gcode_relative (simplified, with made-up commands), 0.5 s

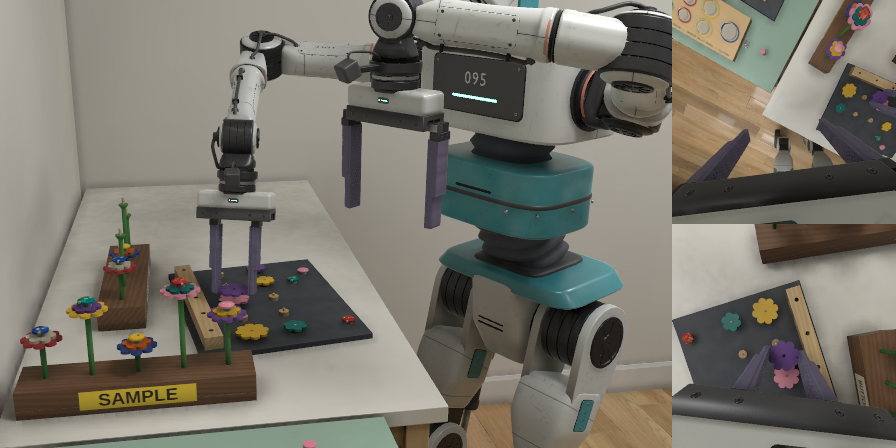R 506 -206 64, 16 15 -98, 69 -72 0, 52. L 460 138 281, 0 0 -100, 17 -99 0, 128. Camera 1198 937 602, -60 -74 -30, -78 62 1

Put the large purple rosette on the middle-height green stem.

T1 G91 G1 X-3.2 Y-104.1 Z50.1 A-0.3 B0.2 C-16.3 S42.5
